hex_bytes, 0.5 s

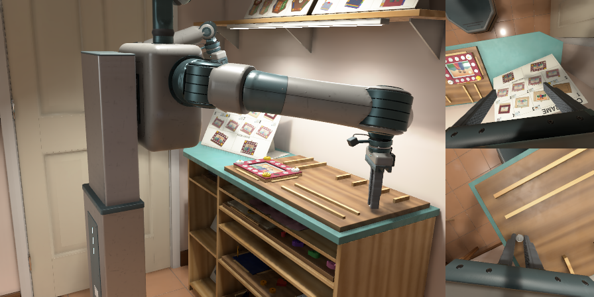R 472 481 1224, 0 100 0, 10 0 100, 21. L 4 210 1917, 26 96 14, -49 0 87, 128. Base. Camera 524, 0 25 97, 100 -2 0

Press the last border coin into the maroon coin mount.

BD5B8C702800800800D948048007FC800800800000800800800
